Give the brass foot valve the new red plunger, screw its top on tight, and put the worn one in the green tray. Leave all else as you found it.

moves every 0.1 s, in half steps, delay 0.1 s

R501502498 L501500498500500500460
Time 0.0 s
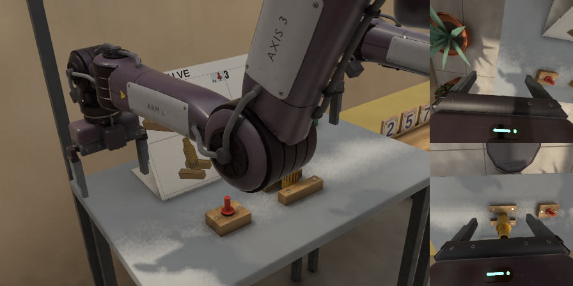C526 R552592454500600500420500440110e615550392 L451596416500600500580500560110e512545349

R501498498500504500500 L501502498500506500460
R503490499500512500500 L501506498500514500460
R503480499500524500500 L501510498500528500500
R501470498500534500500 L501514498500546500460
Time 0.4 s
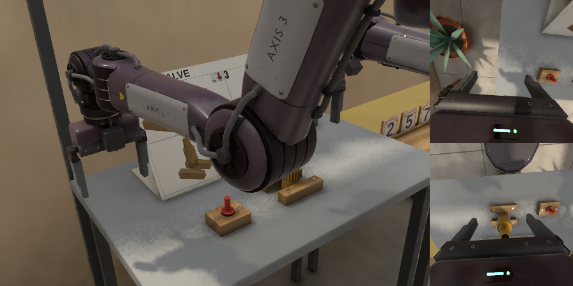C526 R552589454500600500414500448110e615550392 L451597416500600500587500550092e512545349

R501472498500534500500 L500522496500564500460
R501480498500526500500 L500528496500578500463
R501490498500514500500 L499528497502586501500
L499528497500590500500
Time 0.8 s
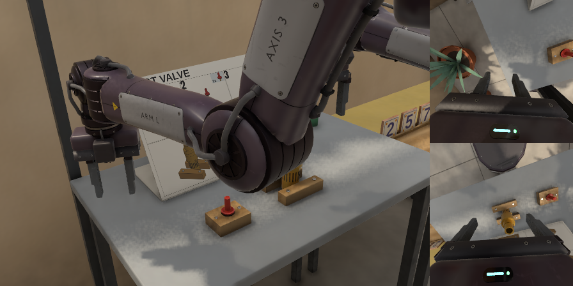C526 R552584454500600500406500466110e615550393 L451603415500600500600500494040e510545348

R503500499 L498526495500580500500
L498522495501566498500
L502516496501550498500
L501510498502532501500
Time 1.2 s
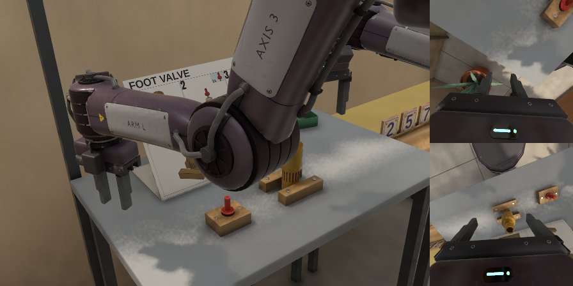C526 R552584454500600500406500466110e615550393 L450607415501600500585499448040e507544348

L501506498500516500500
L503502499500504500500
hold
hold
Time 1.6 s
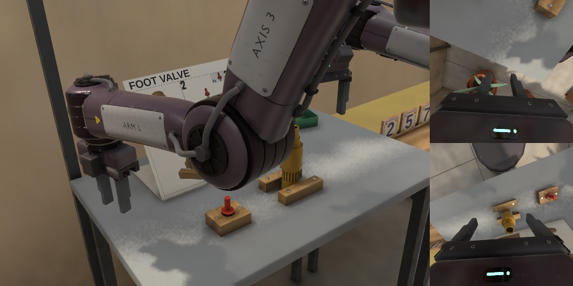C526 R552584454500600500406500466110e615550393 L450608415500600500579500439040e506543348

hold
hold
hold
R503502499 L502502496
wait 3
R501502498
Le481492502
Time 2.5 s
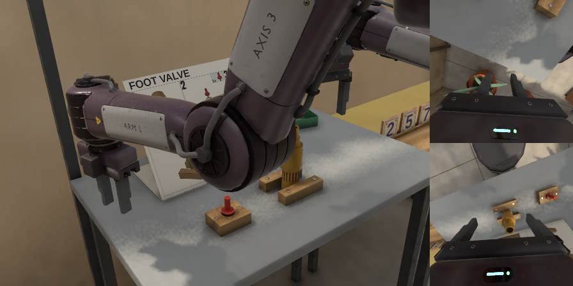C526 R552584454500600500406500466110e615550393 L450608414500600500579500439040e506543347

Le470488504
L500500500e468486503
Le468484503
Le463482503
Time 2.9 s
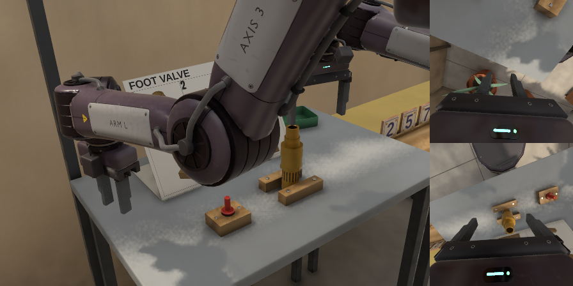C526 R552584454500600500406500466110e615549393 L450608415500600500579500439040e500541348

L503502499500500500500e462482502
Le461478499
L501500498e459474499
Le456474500
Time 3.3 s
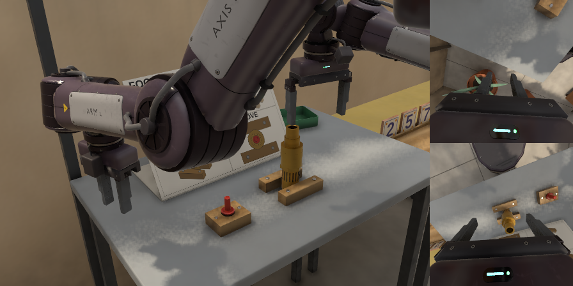C526 R552584454500600500406500466110e615549393 L451608415500600500579500439040e493537347

L501500498e457472498
Le459470499
Le461468498
R503502499 Le465468499
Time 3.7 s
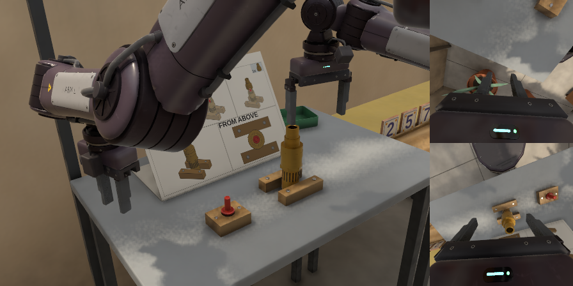C526 R552584454500600500406500466110e615550393 L450608415500600500579500439040e482530346

Le465468499
Le466466502
Le470466504
Le472464504
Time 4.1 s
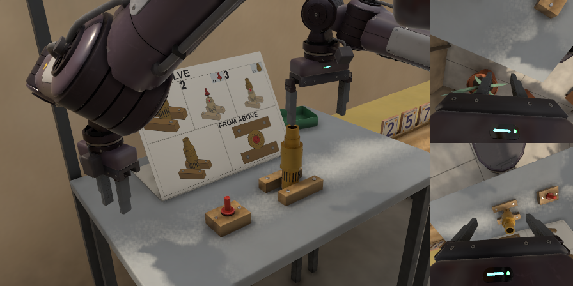C526 R552585454500600500406500466110e615550393 L451608415500600500579500439040e476524346

Le473464505
Le475464506
L500500500e478464510
Le480462510
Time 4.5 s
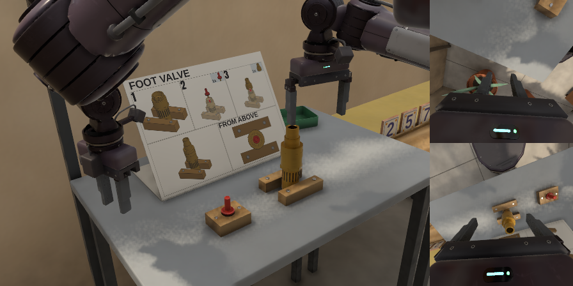C526 R552585454500600500406500466110e615550393 L451608415500600500579500439040e470517347

Le482462511
hold
Le496488505
hold
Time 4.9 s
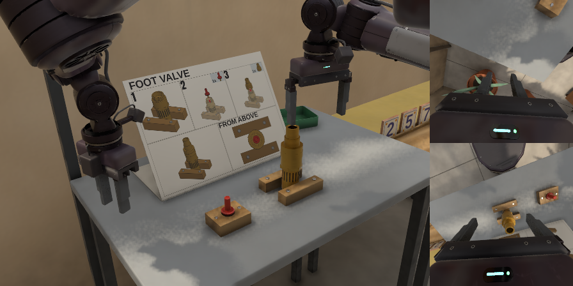C526 R552585454500600500406500466110e615550393 L450608415500600500579500439040e466509349

hold
hold
B500497503
B502489510
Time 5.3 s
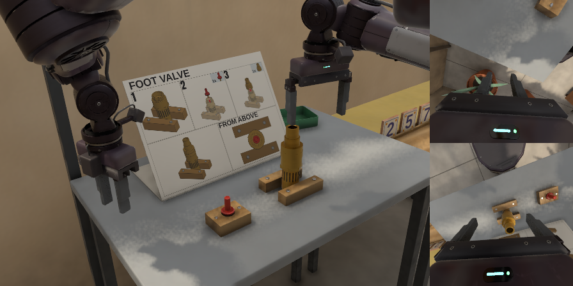C526 R552585454500600500406500466110e615550393 L450608415500600500579500439040e467509349

B505477521
B507465531
B508455540
B510448546
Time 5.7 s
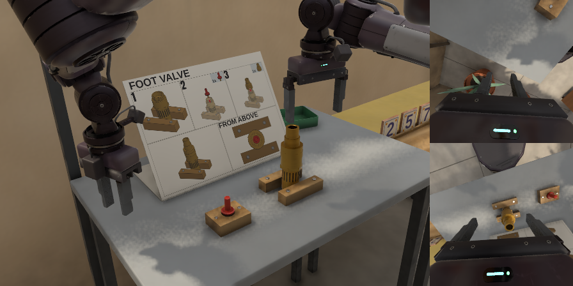C526 R551584458500600500408500460110e619550402 L452608413501600500583500444040e473509349

B512444551
B513443552
B512444552
B511447549
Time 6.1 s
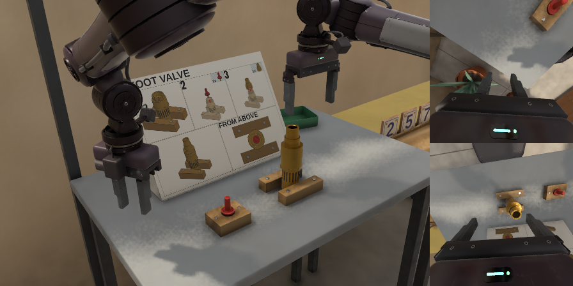C526 R551585473500600500416500445110e627550432 L462608412500600500591500459040e494509352

B510453543
B508460536
B506470527
B503482516
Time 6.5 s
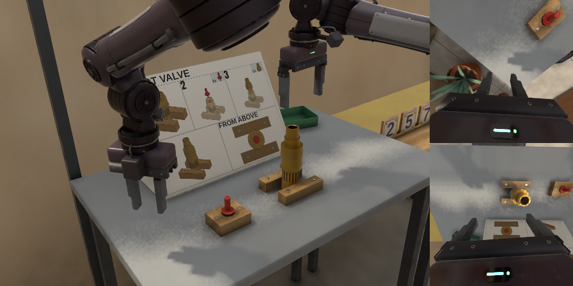C526 R549585483500600500423500436110e629550447 L467608411500600500595500470040e505509355

B501494506
hold
hold
hold
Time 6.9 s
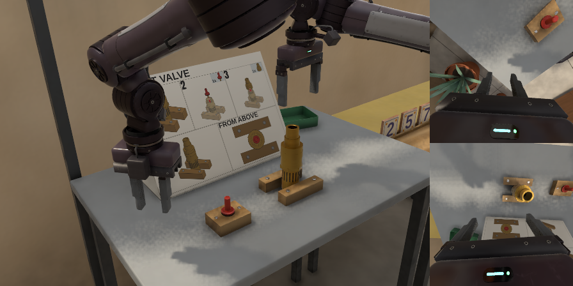C526 R548584485500600500425500434110e629550452 L468608411500600500596500472040e507509356

hold
hold
hold
hold
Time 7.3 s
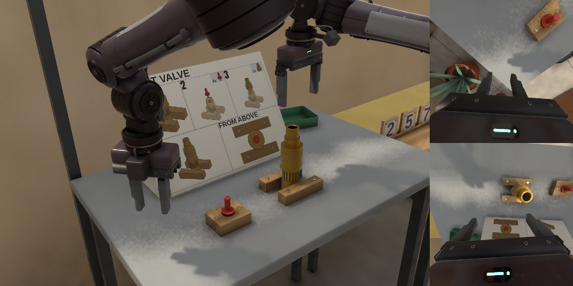C526 R548585485500600500425500434110e629550452 L468608411500600500596500472040e507509356

R500502496500510500462 L510492498
R500502491500524500500 L521478498
R498504486500544500500 L538462498
R497506479500566500500 L559450496
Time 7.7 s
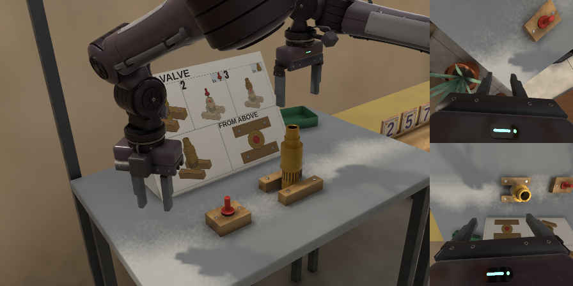C526 R548585484500600500417500444102e630550453 L471604411500600500596500472040e507508351

R494506471500584500500 L578448494
R491506467502596501500 L588454495500500500500e498474457
R491508467502602501500 L597466496e491462467
R491508467500604500500 L602480494e492466479
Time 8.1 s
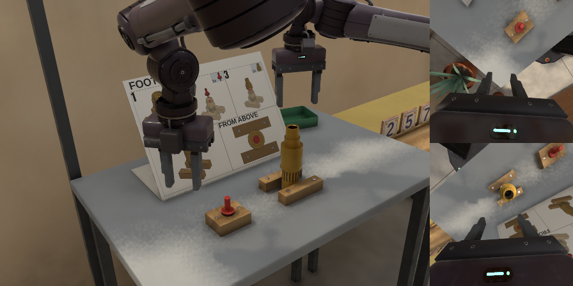C526 R546586478500600500400500499072e632550457 L486594410500600500596501472040e508505343

R489506466500604500500 L600494493e498482486
R490506465500600500500 L588500495e499492493
R492506470499588502500 L563502496e496490500
R494506475499574502500 L538500498e497492503
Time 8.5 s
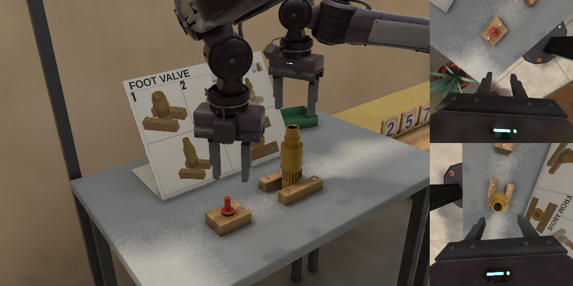C526 R543587470501600500429500570072e630549463 L507592408500600500596500472040e507500339

R497504483500552500500 L520502500
R498504490500532500500
R500502496500514500500
hold
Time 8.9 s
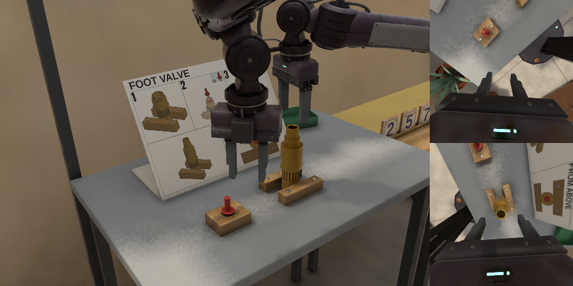C526 R542588466500600500466500594072e629549466 L512592408500600500596500472040e506499339

hold
R503514499502510501500
R503532499502522501500
R503552499500534500500
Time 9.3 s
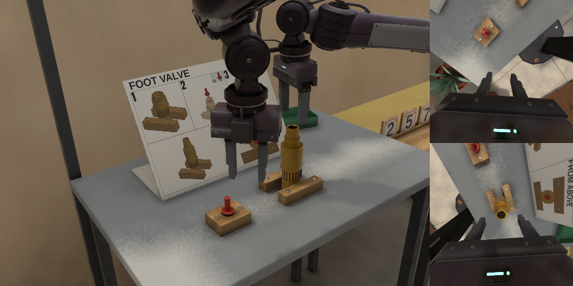C526 R542589466500600500469500595072e629549466 L512592408500600500596500472040e506499339

R503566499499546502500
R503570499500548500500
R503564499500544500500 L503500499
R502550501502534501500
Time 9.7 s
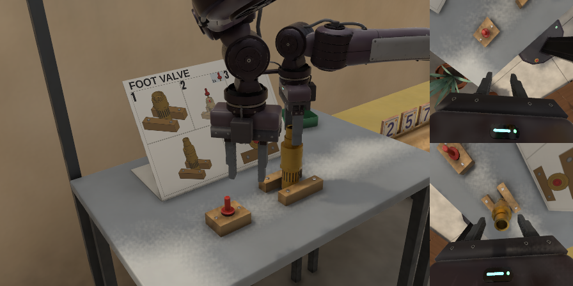C526 R542604466501600500505500600072e628550459 L512592408500600500596500472040e506499339

R502536501502524501460
R502518501499512502460
R503506499499504502460
R503502499500500500460
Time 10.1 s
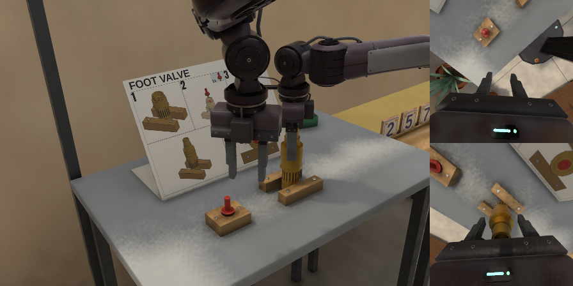C526 R542610466500600500520500598060e628550455 L512592408500600500596500472040e506499339

R502500501500500500460
R501500498500498500490
R501500498500494500490
R501500498500474500490
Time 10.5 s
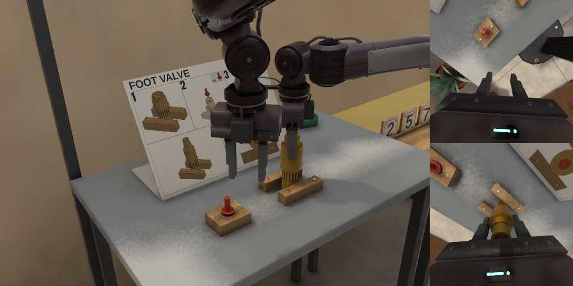C526 R542610466500600500520500598050e628550456 L512592408500600500596500472040e506499339

R501500498500448500500
R501500498500416500500
R501500498500394500500
R501500498500386500500
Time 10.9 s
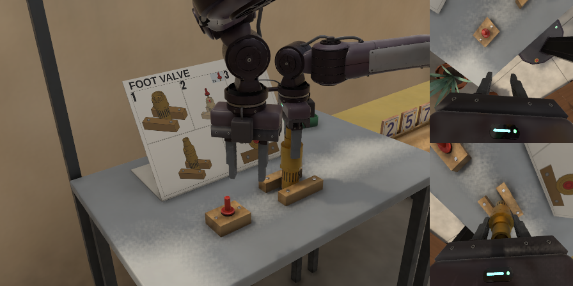C526 R542610466500600500482500598050e629550456 L512592408500600500596500472040e506499339

R501500498500384500500
R501500498500384500500
R501500498500384500500
R501500498500384500500
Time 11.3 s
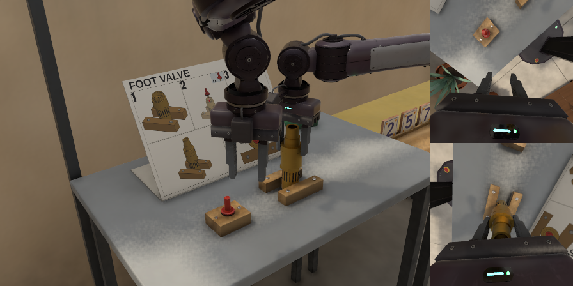C526 R542610467500600500412500548050e631550457 L512592408500600500596500472040e506499339

R501500498500384500500
R502500496498386499500
R503500497498386499500
R503500497498384499500
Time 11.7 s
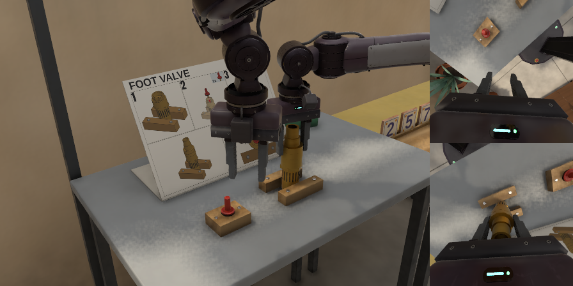C526 R542610467500600500408500461050e631550457 L512592408500600500596500472040e506499339

R503500497500384500500e478500505
R503500497500384500500
R503500499500384500500
R503500499500386500500
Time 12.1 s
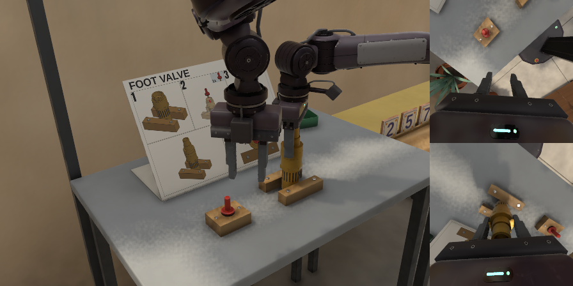C526 R542610466500600500484500401050e627550459 L512592408500600500596500472040e506499339

R503500499500386500500
R503500499500386500500
R503500499500384500500e481496507
R503500499500384500500e494498499
